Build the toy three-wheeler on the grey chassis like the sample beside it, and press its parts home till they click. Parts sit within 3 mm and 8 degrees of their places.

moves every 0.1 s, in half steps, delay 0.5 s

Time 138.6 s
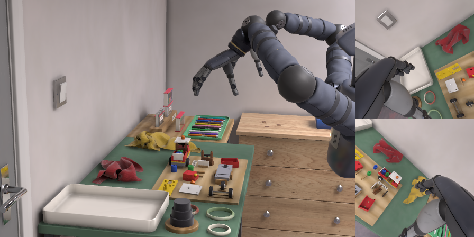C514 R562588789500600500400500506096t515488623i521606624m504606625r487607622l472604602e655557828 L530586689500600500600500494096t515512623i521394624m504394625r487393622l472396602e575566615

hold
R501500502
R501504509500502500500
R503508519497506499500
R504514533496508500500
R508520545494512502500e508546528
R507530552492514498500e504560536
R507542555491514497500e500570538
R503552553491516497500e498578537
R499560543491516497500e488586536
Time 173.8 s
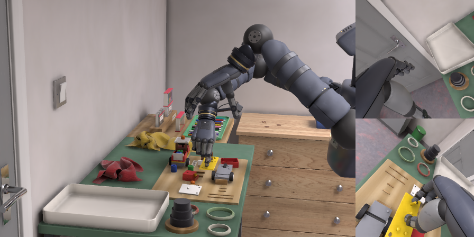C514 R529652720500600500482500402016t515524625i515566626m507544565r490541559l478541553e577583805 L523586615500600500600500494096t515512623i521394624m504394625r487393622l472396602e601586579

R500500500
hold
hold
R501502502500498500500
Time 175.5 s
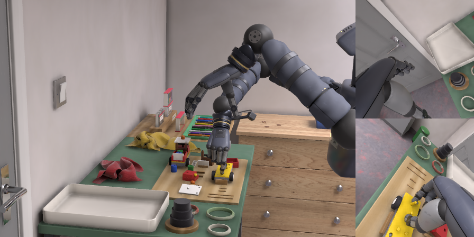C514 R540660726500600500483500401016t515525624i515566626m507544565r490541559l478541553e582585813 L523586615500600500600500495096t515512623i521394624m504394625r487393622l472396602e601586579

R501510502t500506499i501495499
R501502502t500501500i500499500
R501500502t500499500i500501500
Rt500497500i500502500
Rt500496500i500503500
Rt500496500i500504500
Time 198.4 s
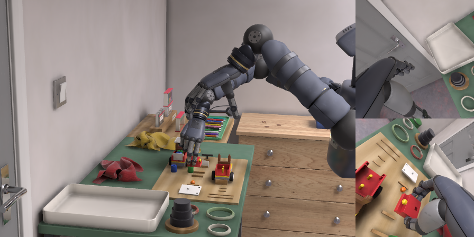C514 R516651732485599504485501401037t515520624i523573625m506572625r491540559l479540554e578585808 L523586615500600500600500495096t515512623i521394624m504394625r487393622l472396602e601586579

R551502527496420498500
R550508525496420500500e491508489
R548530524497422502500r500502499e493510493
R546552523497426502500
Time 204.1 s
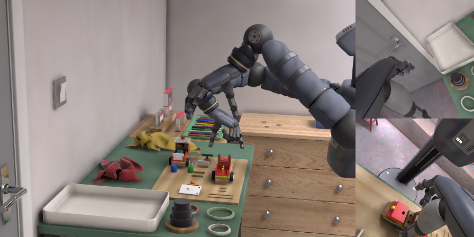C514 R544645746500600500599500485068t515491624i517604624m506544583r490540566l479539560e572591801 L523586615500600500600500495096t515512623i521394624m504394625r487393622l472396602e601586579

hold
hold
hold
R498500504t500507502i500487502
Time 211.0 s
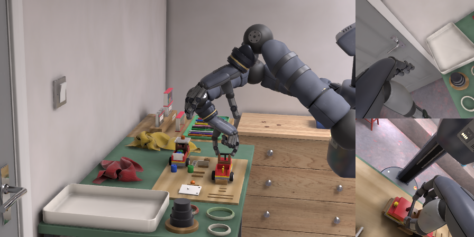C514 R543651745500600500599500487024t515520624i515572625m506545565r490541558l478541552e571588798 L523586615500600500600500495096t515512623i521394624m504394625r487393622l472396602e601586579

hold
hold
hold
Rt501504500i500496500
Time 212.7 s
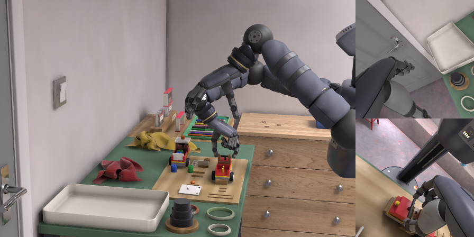C514 R543653745500600500599500487030t515516624i515577625m506544569r490541560l479539554e571589798 L523586615500600500600500495096t515512623i521394624m504394625r487393622l472396602e601586579

R500496500t500502500i500497500
Rt500509498i501492498m500500499r500500499l500500499
R500502500t500502500i500496500m500500501r500500501l501500500
R500504500t500503500
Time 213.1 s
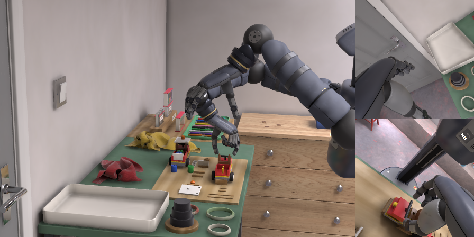C514 R543650745500600500599500487030t515516624i515578625m506544574r490540565l479539558e571588798 L523586615500600500600500495096t515512623i521394624m504394625r487393622l472396602e601586579

R500504500t500501500i500499500m500500501r500500501l500500501
R500504500t501514496i502487496m500500497r500500498l500500499
R500506500t500504499i500495499m500500499r500500499l500499500
R500506500t501510497i501489497m500500498r500500498l500500498
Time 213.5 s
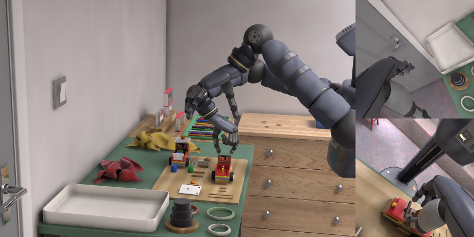C514 R543649745500600500599500487014t515526624i516567625m506543574r490540565l478539559e572587798 L523586615500600500600500495096t515512623i521394624m504394625r487393622l472396602e601586579

R500508500t499493502i498508502m500500502r500500501l500500501
R500512500i499508502
R501514502
R500518500t499493502i499509502
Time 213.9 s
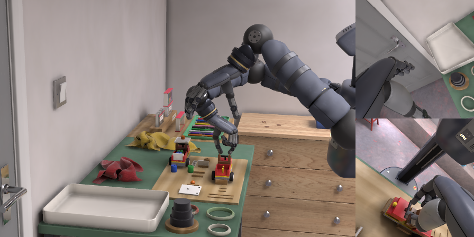C514 R543650745500600500599500487002t516534622i517559623m506543573r490540565l479539559e571588798 L523586615500600500600500495096t515512623i521394624m504394625r487393622l472396602e601586579

R500520500t499492502i498510502
Rt499491503i498512503
Rt499490503i498513503
Rt499489503i498514503
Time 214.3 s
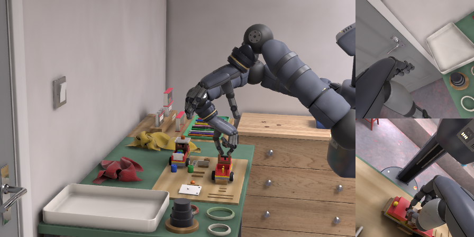C514 R543651745500600500599500487002t516534623i516558624m507543574r490540566l479539559e571588798 L523586615500600500600500495096t515512623i521394624m504394625r487393622l472396602e601586579

Rt499487503i498515503
R498516501t498486503i497516503
R498504501t498485502i497516503
R495494503i498516502
R492486505t499494500
R483482518500502500500t501498499i501506499
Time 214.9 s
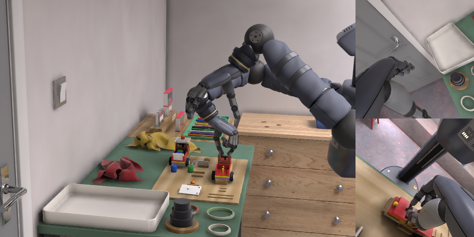C514 R543651745499600500599501487003t516534623i516560624m507543575r490540566l479539560e571588798 L524586615500600500600500494096t515512623i521394624m504394625r487393622l472396602e601586579

R468488535t501494499i501505499
R455500545500504500500i501502499
R449510550
R447526551502502499500
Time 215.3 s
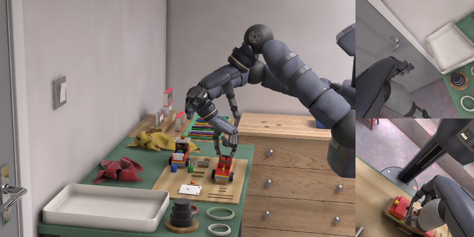C514 R543651745500600500599500487023t514521626i514574627m507543575r490540566l479539560e571588798 L523586615500600500600500495096t515512623i521394624m504394625r487393622l472396602e601586579

R450548549501502502500
R463556538501502502500e488528484
R477544524
R490522511
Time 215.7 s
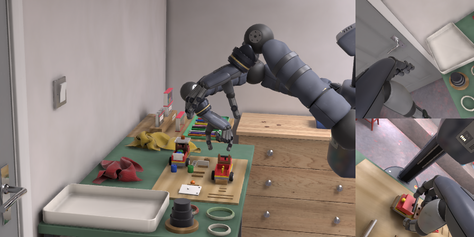C514 R536648751500600500599500485031t515516625i515580626m507543575r490540566l479539560e571589798 L523586615500600500600500495096t515512623i521394624m504394625r487393622l472396602e601586579

R498508504
hold
R500500500
hold
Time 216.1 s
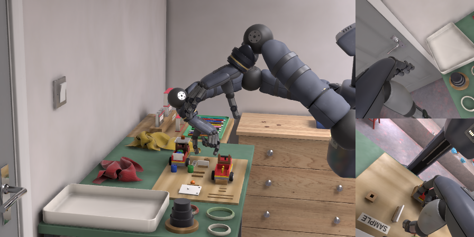C514 R526657762500600500599500483033t515514624i515580625m507543575r490540566l479539560e569595795 L523586615500600500600500495096t515512623i521394624m504394625r487393622l472396602e601586579

R500502500
R500504500
R500510500500502500500
R500518500
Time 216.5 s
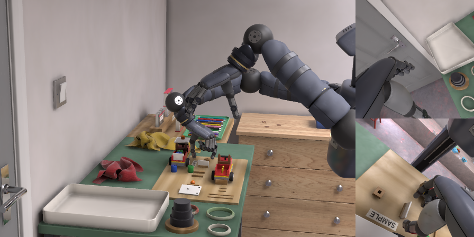C514 R525660763500600500599500483033t515514624i515580625m507543575r490540566l479539560e568596794 L523586615500600500600500495096t515512623i521394624m504394625r487393622l472396602e601586579

R500520500t500506500i500495500
R500514500
R500506500t500506500i500495500
R500502500t500504500i500495500
Rt500504500i500495500
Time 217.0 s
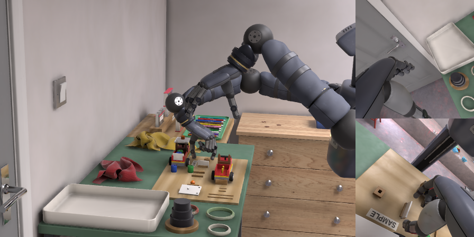C514 R525661763500600500598500482033t515514624i515580625m507543575r490540566l479539560e568597794 L523586615500600500600500495096t515512623i521394624m504394625r487393622l472396602e601586579

Rt500500499i500499500
Rt501504499i501495499m500500498r500500499l500500499
Rt501506499i501493499m500500497r500500497l501500497
Rt501507499m500500497
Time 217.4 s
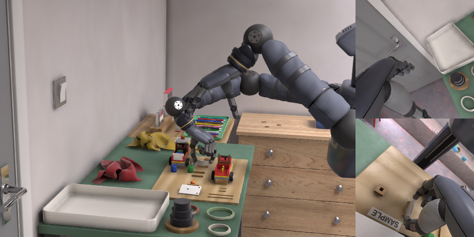C514 R525664763500600500598500482025t515519624i515575625m507543575r490540566l479539560e568598794 L523586615500600500600500495096t515512623i521394624m504394625r487393622l472396602e601586579

R500494500t500507499m500500497r500500497l501501497
R500480500m500500497r500500497l500500498
R503454493m500500497l500500498
R509424480m500500497r500500497l500500498
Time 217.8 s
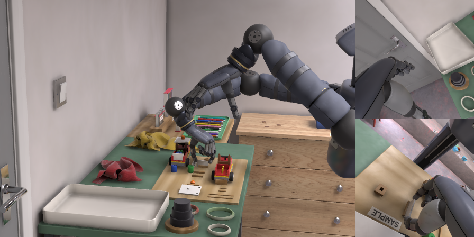C514 R525664763500600500598500482023t515520624i515573625m507543574r490540565l478539559e568598794 L523586615500600500600500495096t515512623i521394624m504394625r487393622l472396602e601586579

R513404458
R523398433500498500500m500500497r500501498l500501499
R528414418
R530444410
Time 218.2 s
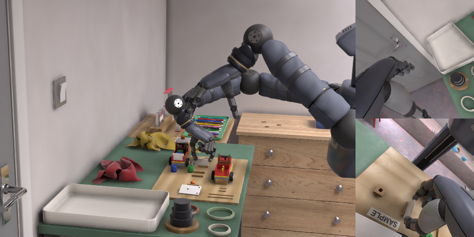C514 R525661763500600500598500482023t515521624i515573626m507543570r490540561l479539556e568598794 L523586615500600500600500495096t515512623i521394624m504394625r487393622l472396602e601586579

R530478410m500501500r499501499l500501499e491480460
R528510411499498498500e489492457
R528540413
R528564418
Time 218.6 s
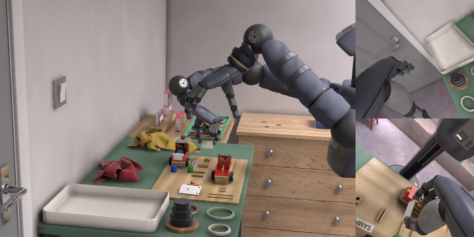C514 R528641752499600500599501483023t515521624i515573626m507544566r491541559l479540554e569588793 L523586615500600500600500495096t515512623i521394624m504394625r487393622l472396602e601586579

R522564434
R515546460
R507524481
hold
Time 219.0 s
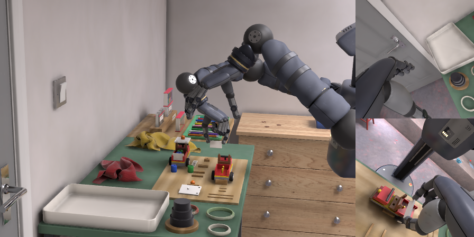C514 R535639732500600500599500484023t515521624i515573626m507544566r490542558l478541553e567583784 L523586615500600500600500494096t515512623i521394624m504394625r487393622l472396602e601586579

hold
hold
hold
R501502502
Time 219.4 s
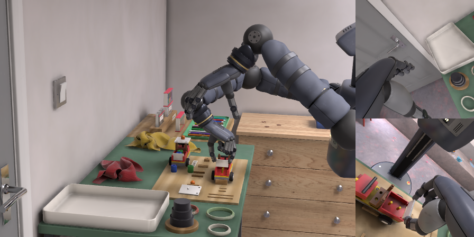C514 R539650720500600500599500484023t515521624i515573626m507544566r490542558l478541553e564589777 L523586615500600500600500495096t515512623i521394624m504394625r487393622l472396602e601586579

R501502502500504500500
R499504503
R500504500
R500504500
hold
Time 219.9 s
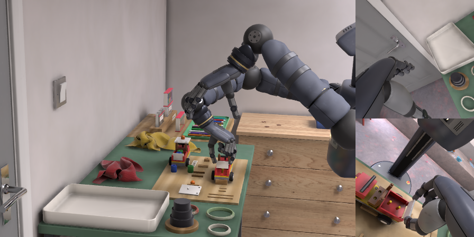C514 R539651719500600500599500484023t515521624i515573626m507544566r490542558l478541553e564589777 L523586615500600500600500495096t515512623i521394624m504394625r487393622l472396602e601586579

R500502500
R500504500
R500504500
R500504500
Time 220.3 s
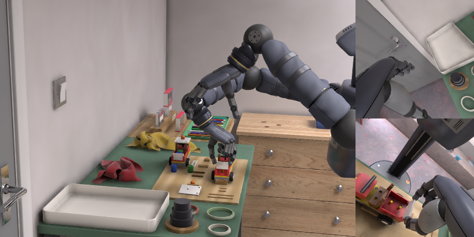C514 R539652720500600500598500482023t515521624i515573626m507544566r490542558l478541553e564590777 L523586615500600500600500495096t515512623i521394624m504394625r487393622l472396602e601586579

hold
hold
hold
R501502502
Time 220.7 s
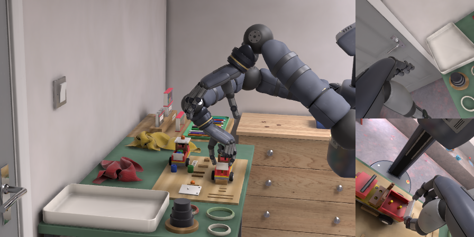C514 R539652720500600500598500482023t515521624i515573626m507544566r490542558l478541553e564590777 L523586615500600500600500495096t515512623i521394624m504394625r487393622l472396602e601586579

R501506502
R500510500
R500512500t501506500
R500510500
R500506500
R500504500
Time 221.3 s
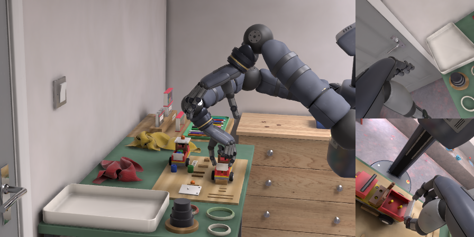C514 R539653720500600500598500482023t515521624i515573626m507544566r490542558l478541553e564591777 L523586615500600500600500495096t515512623i521394624m504394625r487393622l472396602e601586579

hold
hold
hold
Rt500503499i500497499
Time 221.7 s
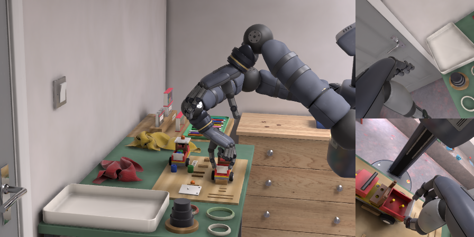C514 R539655720500600500598500482023t515521625i515573626m507544566r490542558l478541553e564592777 L523586615500600500600500495096t515512623i521394624m504394625r487393622l472396602e601586579

Rt499500500i500499500
Rt500498500i500502500
Rt500497500i500503500
Rt500496500i500504500
Rt500496500m500500501r500500501l500500501
Rt500498500m500499504r500500502l500499503
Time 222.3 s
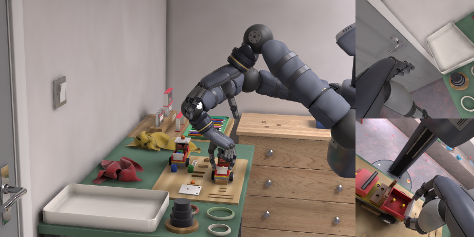C514 R539656720500600500598500482023t515521625i515573626m507544566r490542558l478541553e564592777 L523586615500600500600500495096t515512623i521394624m504394625r487393622l472396602e601586579

Rm500500506l500499504
R501492502m500500506r501497504l500500503
R501480502m500500504r500498504l500500502
R500454500l500500502
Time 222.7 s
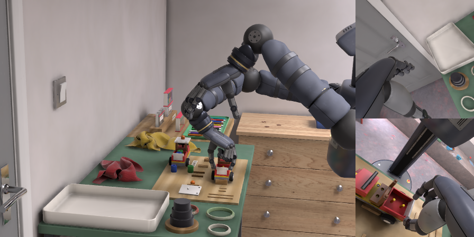C514 R539656720500600500598500482028t515517625i515576625m507544566r490542558l478541553e564592777 L523586615500600500600500495096t515512623i521394624m504394625r487393622l472396602e601586579

R502424499t500501500m500500501r500501503l501499503
R502406499r500500502l501500501
R500406500m500500501r500500502l501499501
R500426500r500500501
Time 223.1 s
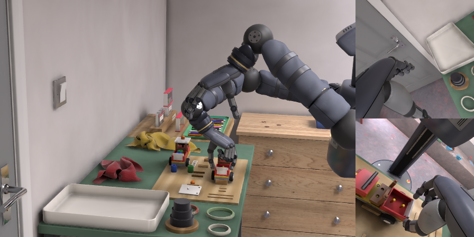C514 R539655720500600500598500482030t515515625i515577626m507544571r490541561l478540556e564592777 L523586615500600500600500495096t515512623i521394624m504394625r487393622l472396602e601586579

R500458500
R500482500
hold
hold
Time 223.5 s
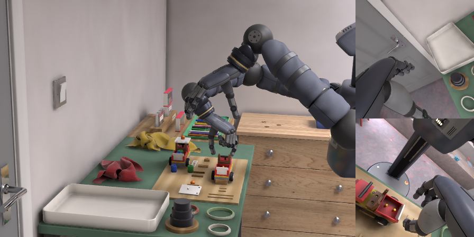C514 R539641720500600500598500482030t515516625i515577626m507544574r490540565l478540559e565585777 L523586615500600500600500495096t515512623i521394624m504394625r487393622l472396602e601586579

hold
hold
R498502501498496501500
R496504500495492503500
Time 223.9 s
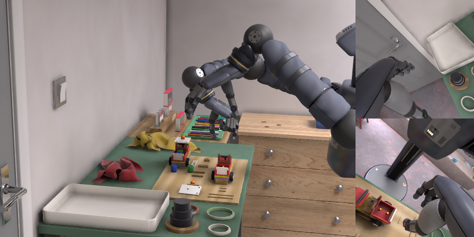C514 R539630720500600500598500482030t515516625i515577626m507544574r490540566l479539559e567580776 L523586615500600500600500495096t515512623i521394624m504394625r487393622l472396602e601586579

R494506502494488506500
R491510501491484508500
R488512500488478510500
R487512501484472512500
R484514501483468514500
R481516500481462515500
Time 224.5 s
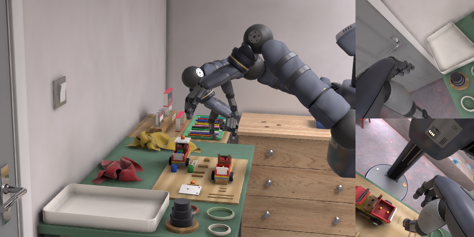C514 R538630720499600498599501485030t515516625i515577626m507544574r490540566l479539559e566581776 L523586615500600500600500495096t515512623i521394624m504394625r487393622l472396602e601586579

R478516500480458517500
R476514499480454520500e497522514
R476514499478450521500e495526515
R474514500479446523500e498524516
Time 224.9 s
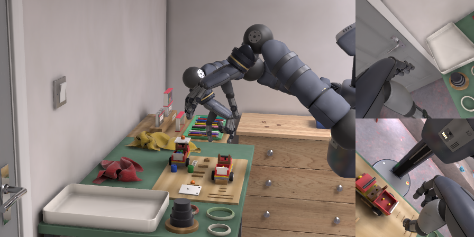C514 R536632719493599489600508501030t515516625i515577626m507544574r490540566l479539559e566582778 L523586615500600500600500495096t515512623i521394624m504394625r487393622l472396602e601586579

R472512501480442525500e498524516
R471508500480438525500e498526516
R471506500481436526500e498526516
R471504502485434529500e501522516
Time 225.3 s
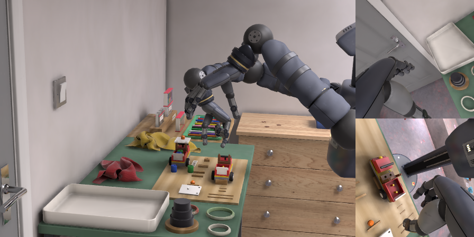C514 R531636719486595471593522529030t515516625i515577626m507544574r490540566l479539559e566585780 L523586615500600500600500495096t515512623i521394624m504394625r487393622l472396602e601586579

R472502504488432529500e501526516
R471500507491432530500e502526518
R472498511493432530500e504524521
R471496514498432530500e505524518
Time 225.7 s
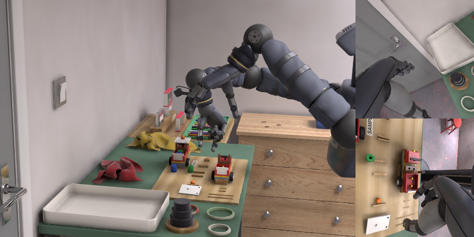C514 R525638718488586450567544560030t515516625i515577626m507544574r490540566l479539559e565591783 L523586615500600500600500494096t515512623i521394624m504394625r487393622l472396602e601585579

R473494517503434531500e505526518
R474492522506436532500e503530519
R473490525509438530500e505528518 Le503494498
R473492529514442529500e506526517
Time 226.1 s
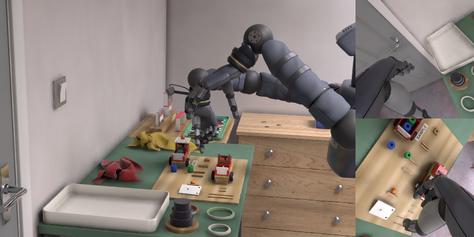C514 R519638718499579439520560577030t515516625i515577626m507544574r490540566l479539559e565596787 L523586615500600500600500495096t515512623i521394624m504394625r487393622l472396602e601586579

R476492532516444528500e506526517 Le497508502
R474486533517448527500e506522517 Le497500499
R478488536521452525500e507522515 Le499502498
R479490537524456523500e505520511
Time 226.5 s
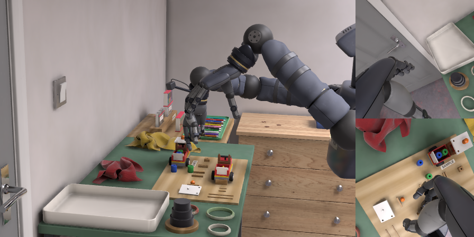C514 R513637722511581442467558574030t515516625i515577626m507544574r490540566l479539559e566602791 L523586615500600500600500494096t515512623i521394624m504394625r487393622l472396602e601585579

R481490536523462521500e506520513 Le503496501
R481488536522466519500e505516511
R483486537522470516500e506516510
R487490535521474515500e506516510
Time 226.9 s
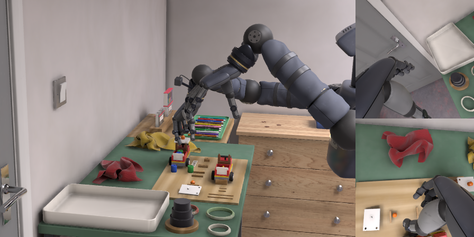C514 R507635730515589458428539557030t515516625i515577626m507544574r490540566l479539559e568607795 L523586615500600500600500494096t515512623i521394624m504394625r487393622l472396602e601586579

R488490529520478513500e506510510
R490494525518482510500e504510507
R491492523514488507500e503508505
R495494518510490505500e503506505
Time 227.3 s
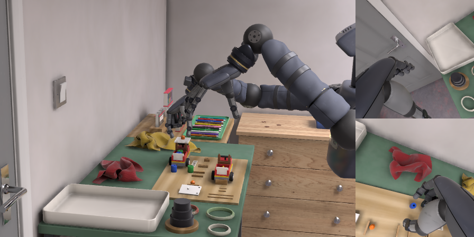C514 R502633738510597478409518538030t515516625i515577626m507544574r490540566l479539559e569611797 L523586615500600500600500495096t515512623i521394624m504394625r487393622l472396602e601586579

R498494511508494505500e502504503
R499496506
hold
R500500500500498500500
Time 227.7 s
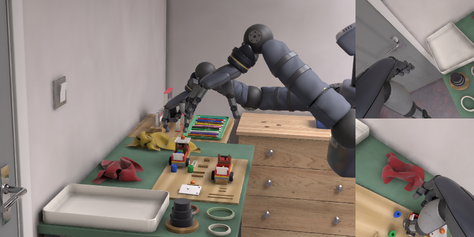C514 R499631746503600494403504523030t515516625i515577626m507544574r490540566l479539559e570614799 L523586615500600500600500495096t515512623i521394624m504394625r487393622l472396602e602585579

hold
hold
R500514500t500505500i500495500
R500532500
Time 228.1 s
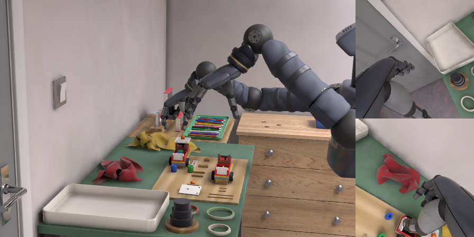C514 R498630749500600500402500518030t515516625i515577626m507544574r490540566l479539559e571615800 L523586615500600500600500495096t515512623i521394624m504394625r487393622l472396602e601586579

R500564500t500505500i500494500
R500594500t500505500i500495500
R501612502t500504499i500495499m500500499r500501499e518558510
R501606502t500502500i500498500m499500500r500501500e518556505
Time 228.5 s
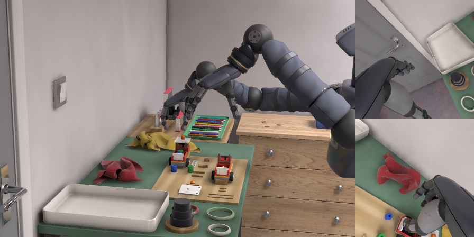C514 R498630749500600500402500517030t515516625i515577626m507544574r490540566l479539559e571615800 L523586615500600500600500495096t515512623i521394624m504394625r487393622l472396602e601586579

R500576500
R500542500m500500501
R500518500
hold
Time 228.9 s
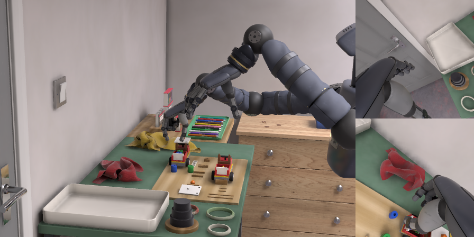C514 R498643749500600500402500517021t515522625i515571626m507544574r490540566l479539559e573622802 L523586615500600500600500495096t515512623i521394624m504394625r487393622l472396602e601586579

hold
hold
R500502500
R500506500500502500500
